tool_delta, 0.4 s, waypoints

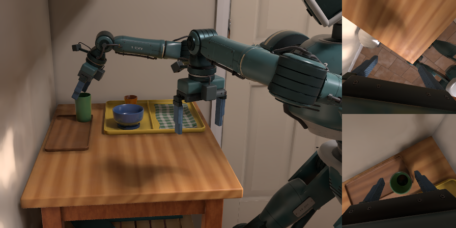R -316 453 1450, -46 88 6, 14 0 99, 82. L 78 392 996, 0 100 1, 87 0 50, 110. Base. Camera 1320, 1 34 94, 100 -2 0

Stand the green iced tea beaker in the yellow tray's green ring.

R481501535500500500471 L500500500500500500500 B500500500
